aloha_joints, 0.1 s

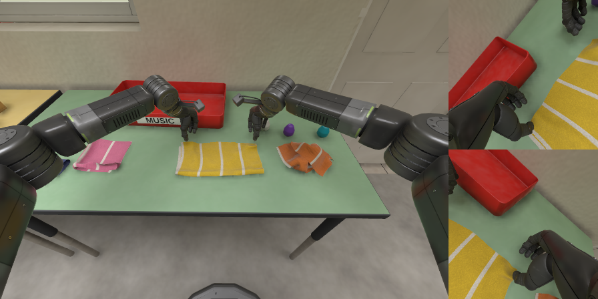R joints 95 26 -93 73 69 -62 49, 647 -109 52, -14 5 -99, 99 8 -14, 37, tips 15 21 125, 21 73 126, 4 73 126, -13 74 122, -28 75 110. L joints 90 28 -85 72 70 -63 28, 644 129 50, -13 4 -99, -94 31 14, 38, tips 15 -21 125, 21 -73 125, 4 -73 125, -13 -74 122, -27 -76 110. Torso joints 206. Base. Head 0 40. Camera 142 0 512, 68 0 -74, 0 -100 0
[1.573, 0.497, -1.486, 1.262, 1.224, -1.104, 0.496, 0.39, 0.015, -0.021, 0.125, 0.021, -0.073, 0.125, 0.004, -0.073, 0.125, -0.013, -0.074, 0.122, -0.027, -0.076, 0.110, 1.650, 0.451, -1.623, 1.271, 1.206, -1.089, 0.863, 0.38, 0.015, 0.021, 0.125, 0.021, 0.073, 0.126, 0.004, 0.073, 0.126, -0.013, 0.074, 0.122, -0.028, 0.075, 0.110, 0.206, 0.000, 0.000, 0.000, 0.001, 0.698]

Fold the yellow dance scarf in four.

[1.578, 0.499, -1.483, 1.265, 1.228, -1.111, 0.495, 0.41, 0.015, -0.019, 0.125, 0.021, -0.074, 0.125, 0.004, -0.074, 0.125, -0.013, -0.075, 0.122, -0.027, -0.077, 0.110, 1.655, 0.451, -1.620, 1.273, 1.208, -1.096, 0.862, 0.41, 0.015, 0.019, 0.125, 0.021, 0.074, 0.126, 0.004, 0.073, 0.126, -0.013, 0.074, 0.122, -0.028, 0.075, 0.110, 0.206, 0.000, 0.000, 0.000, 0.002, 0.698]
